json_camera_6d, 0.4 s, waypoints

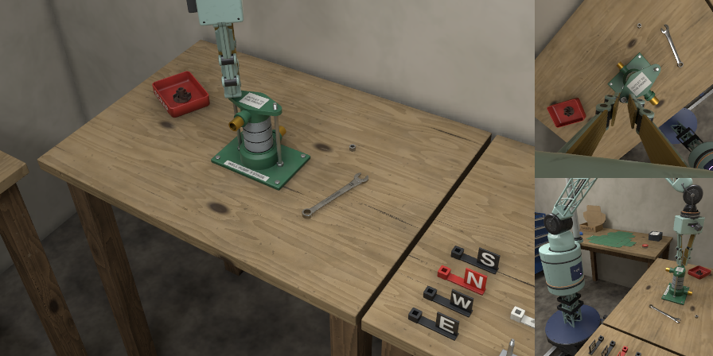R -71 -192 1453, 8 75 66, 5 66 -75, 22. Camera 997, -8 -75 -66
{"arm": {"position": [-0.071, -0.192, 1.453], "rotation": [0.995, -0.096, -0.015, 0.052, 0.659, -0.750], "gripper": 0.022}}

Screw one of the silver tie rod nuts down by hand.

{"arm": {"position": [-0.071, -0.192, 1.453], "rotation": [0.977, -0.190, 0.094, 0.196, 0.638, -0.744], "gripper": 0.022}}
